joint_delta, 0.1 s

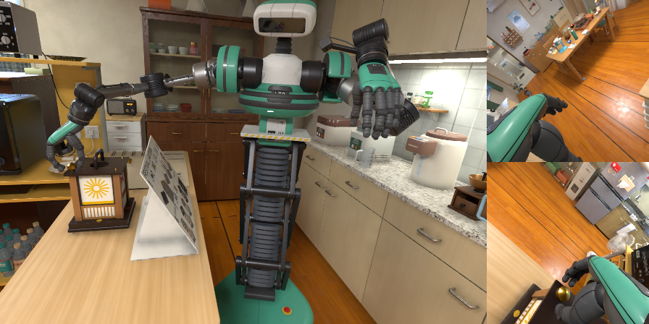R joints 4 76 -4 83 50 -76 63, 407 -628 1063, -9 13 -99, 42 -90 -15, 37, tips 15 20 124, 24 72 126, 6 72 126, -10 40 62, -22 40 57. L joints 61 33 -35 103 41 -103 37, 535 167 1268, 0 0 -100, -100 0 0, 96, tips 15 12 123, 21 -106 124, 4 -106 125, -13 -107 122, -28 -104 102. Torso joints 436. Base. Camera 1145 -35 1367, -95 -8 -32, -10 99 6

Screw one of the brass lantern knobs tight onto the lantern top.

R454517531503536541445499t500501500i500500500m500500500r500500501l500500502 L500500500499500500500500 B500500500
